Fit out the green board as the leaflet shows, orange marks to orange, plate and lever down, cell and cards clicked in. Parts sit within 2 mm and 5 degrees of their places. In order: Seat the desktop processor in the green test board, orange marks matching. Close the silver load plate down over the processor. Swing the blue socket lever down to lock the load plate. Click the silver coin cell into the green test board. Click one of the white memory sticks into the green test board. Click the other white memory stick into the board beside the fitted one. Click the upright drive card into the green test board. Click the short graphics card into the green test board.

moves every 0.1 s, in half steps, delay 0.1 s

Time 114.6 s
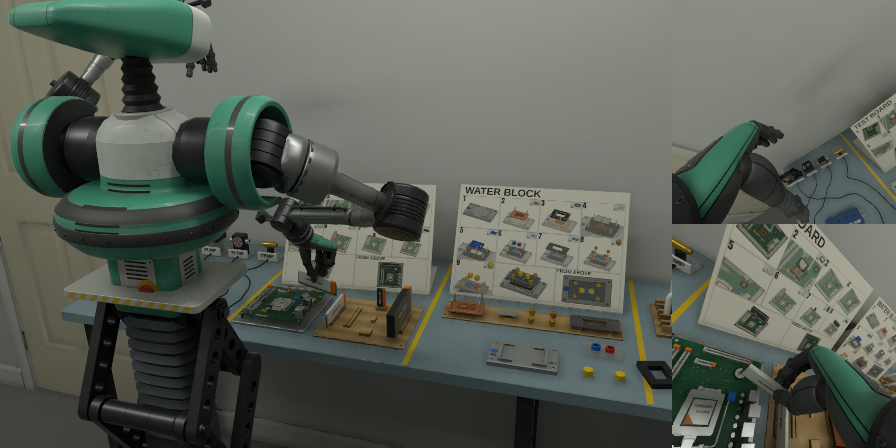C519 R480653602500600500559500581002t516539625i524556625m508555626r490543556l478542551e528589526 L412529662501600501467501406096t515512623i521394624m504394625r487393622l472396602e345537611

R459498515502436501500
R457498513500436500500e510480503
R457500511500436500500i498493497e509478508
R457498511502436501500e508478512
R455498509500436503500
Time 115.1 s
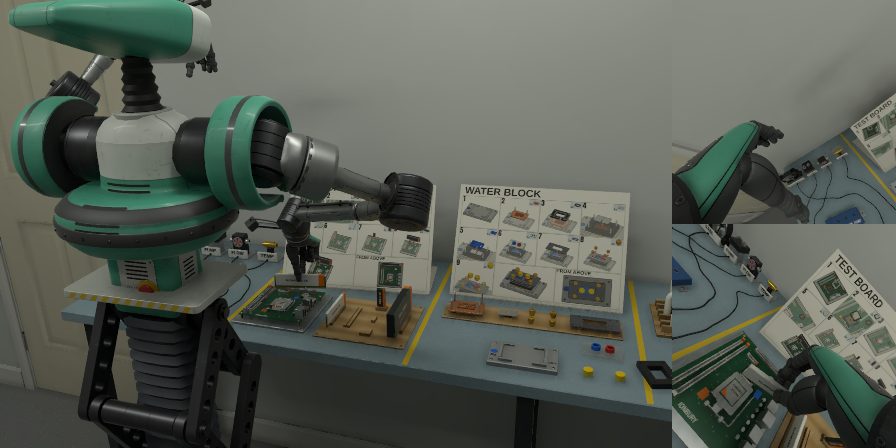C519 R469653606501600500504500600002t516539625i523556625m508555626r490543556l478542551e530584526 L412529662501600501467501406096t515512623i521394624m504394625r487393622l472396602e345537611

R457498508499434502500
R457498508499434502500
R455498509500436503500
R455498509502436501500
R455498509500436500500i499492497m497488493
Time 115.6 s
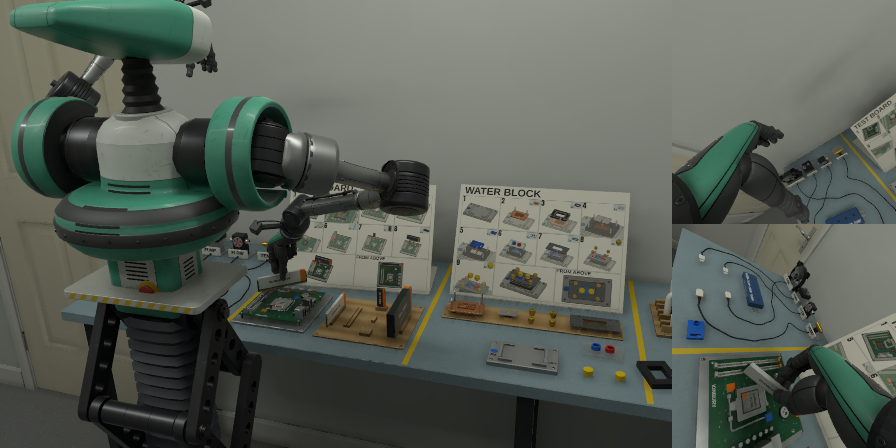C519 R457653608500600500448500585002t516539625i523556625m508555625r490543556l478542551e530579533 L412529662501600501467501406096t515512623i521394624m504394625r487393622l472396602e346537611

R457498508500436500500
R457498508500438500500
R462506505500444500500t500520493m500490495
R468516504500452500500
R477524502499466502500
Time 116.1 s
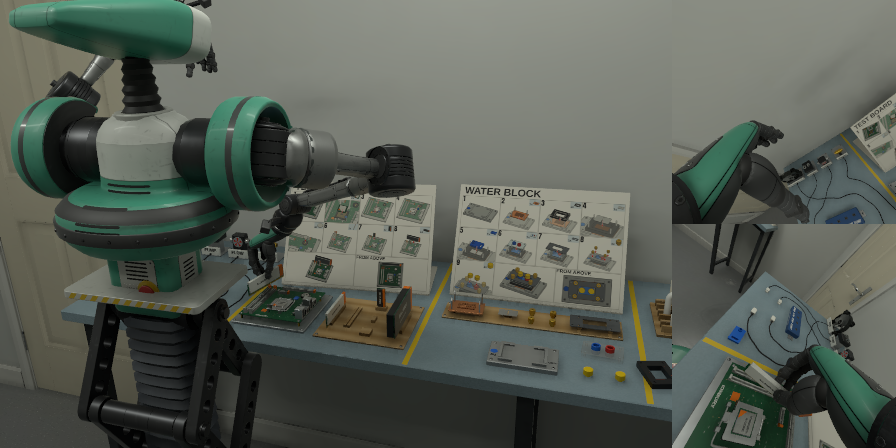C519 R447654610501600500411501546002t515538625i524556625m505554625r490543556l478542551e525574546 L412529662501600501467501406096t515512623i521394624m504394625r487393622l472396602e346537611

R489528501
R497524497502496501500
R501514498
hold
R500498500500500500500
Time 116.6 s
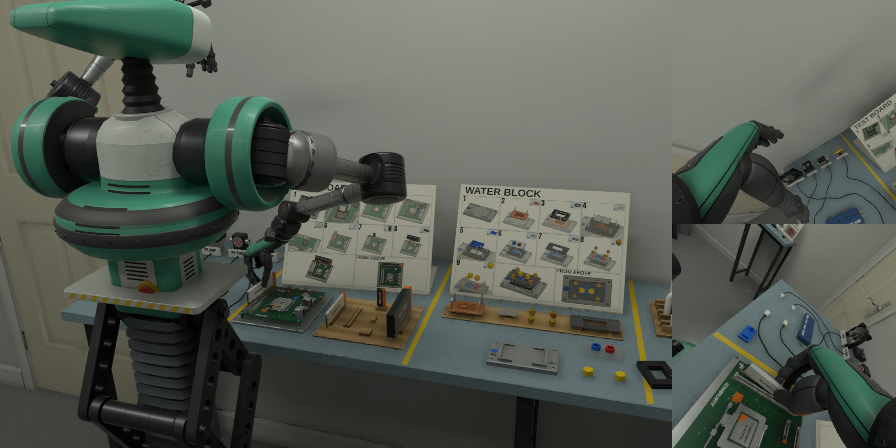C519 R444660610500600500407500536002t515539625i524556625m506554625r490543556l478542551e521578549 L412529662501600501467501406096t515512623i521394624m504394625r487393622l472396602e346537611

Re499492504
hold
R500500500
hold
hold
